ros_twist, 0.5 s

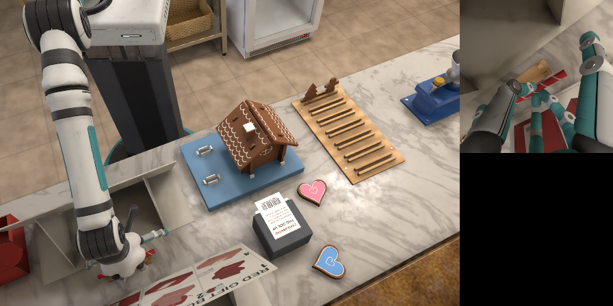R 714 154 63, -11 -4 -99, 90 42 -12, 7, tips 0 -13 146, 100 -32 139, 7 8 146, -7 8 147, -100 -33 139. Base. Camera 964 413 927, -55 -1 -83, 0 100 -2

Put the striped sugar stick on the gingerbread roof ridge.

twist: {linear: {x: -0.013, y: 0.076, z: 0.045}, angular: {x: 0.00, y: 0.00, z: 0.06}}
gripper: {position: 0.000}
thumb: {thumb_x: 0.000, thumb_y: 0.000, thumb_z: 0.000}
index: {index_x: 0.000, index_y: 0.000, index_z: 0.000}
middle: {middle_x: 0.000, middle_y: 0.000, middle_z: 0.000}
ring: {ring_x: 0.000, ring_y: 0.000, ring_z: 0.000}
little: {little_x: 0.000, little_y: 0.000, little_z: 0.000}
cmd_vel: {linear: {x: 0.000, y: 0.000}, angular: {z: 0.000}}
